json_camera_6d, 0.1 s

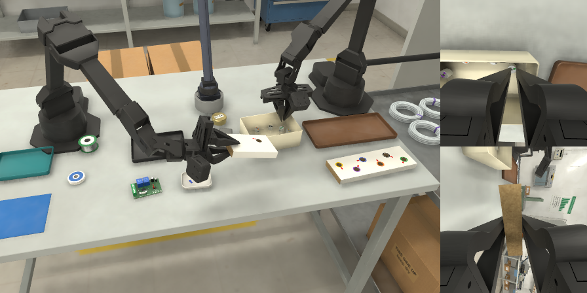R 36 0 883, 92 1 38, 22 -83 -51, 17. L 196 -89 1117, 0 75 66, 97 -15 17, 7. Camera 1562, 0 -76 -65
{"right": {"position": [0.036, 0.000, 0.883], "rotation": [-0.314, -0.556, 0.770, 0.219, -0.831, -0.511], "gripper": 0.017}, "left": {"position": [0.196, -0.089, 1.117], "rotation": [-0.229, -0.638, 0.736, 0.974, -0.153, 0.170], "gripper": 0.007}}

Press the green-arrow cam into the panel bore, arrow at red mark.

{"right": {"position": [0.036, 0.000, 0.883], "rotation": [-0.314, -0.557, 0.769, 0.221, -0.830, -0.512], "gripper": 0.007}, "left": {"position": [0.194, -0.104, 1.099], "rotation": [-0.242, -0.635, 0.734, 0.970, -0.172, 0.170], "gripper": 0.000}}
